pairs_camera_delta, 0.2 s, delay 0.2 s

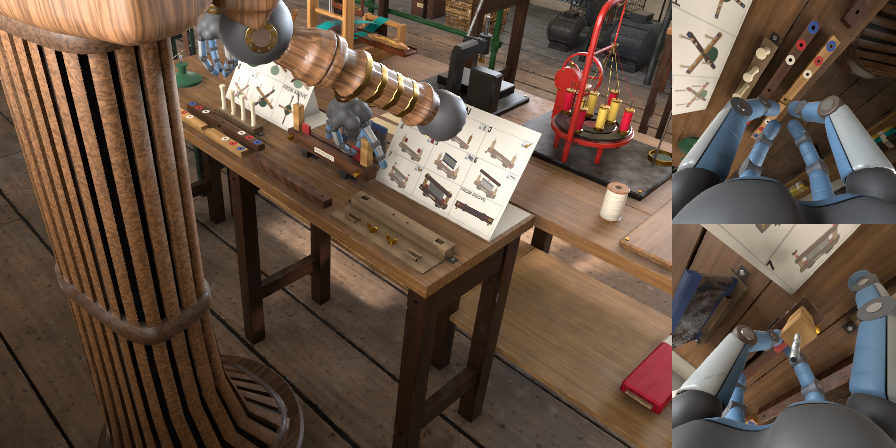R 57 -220 1818, 16 71 69, -73 56 -40, 3, tips 0 -12 177, 115 0 177, 0 10 178, -115 0 177. L -362 -494 1978, -1 82 57, 55 48 -68, 23, tips 0 22 179, 21 0 178, 0 -21 178, -21 0 178. Base. Camera 1821, 1 -82 -57

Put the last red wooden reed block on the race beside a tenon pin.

R: position x=-1 y=+2 z=+0 rotation rx=-1.9 ry=-1.0 rz=+1.4 grip=-3 thumb thumb_x=+0 thumb_y=+27 thumb_z=-19 index index_x=+0 index_y=+0 index_z=+0 middle middle_x=-1 middle_y=-40 middle_z=-35 ring ring_x=-1 ring_y=+0 ring_z=-1 | L: position x=+0 y=+0 z=+0 grip=+1 thumb thumb_x=+0 thumb_y=+0 thumb_z=+0 index index_x=+0 index_y=+0 index_z=+0 middle middle_x=+0 middle_y=+0 middle_z=+0 ring ring_x=+0 ring_y=+0 ring_z=+0 | base forward=+0 left=+0 turn_left=+0.0
